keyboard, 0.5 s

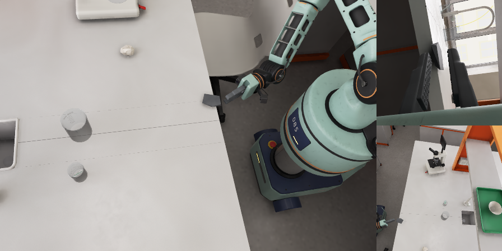R 226 876 507, -81 1 -58, 0 -100 -1, 20. Camera 887, 10 90 42, 99 -11 0

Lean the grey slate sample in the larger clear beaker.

> a9 f3 s7 x4
